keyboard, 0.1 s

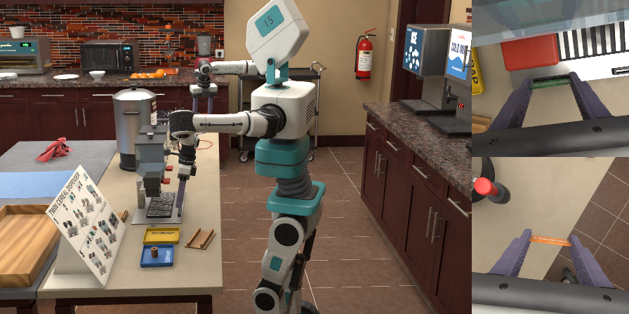R -171 649 2549, -8 98 19, 92 0 40, 63. L -232 854 1949, -19 98 -7, -4 7 100, 63. Base. Camera 1713, 0 32 95, 100 0 0

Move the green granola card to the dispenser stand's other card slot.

R> x6 L> f3 x6
